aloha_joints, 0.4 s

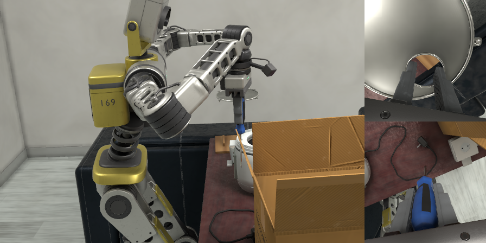R joints 117 80 -84 123 -66 114 -112, 298 -329 364, 0 0 -100, -33 -95 0, 24. L joints 101 76 -95 112 94 -94 -114, 384 354 240, 0 0 -100, -51 86 0, 24. Torso joints 397. Base. Camera 128 -1618 817, 1 94 -33, 100 -4 -7
[1.761, 1.328, -1.660, 1.955, 1.646, -1.643, -1.984, 0.22, 2.046, 1.392, -1.460, 2.145, -1.158, 1.997, -1.959, 0.22, 0.397, 0.000, 0.000, 0.000]

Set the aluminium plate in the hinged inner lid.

[1.753, 1.058, -1.627, 1.963, 1.701, -1.629, -1.714, 0.30, 2.049, 1.390, -1.457, 2.141, -1.154, 2.001, -1.959, 0.00, 0.395, 0.000, 0.000, 0.000]
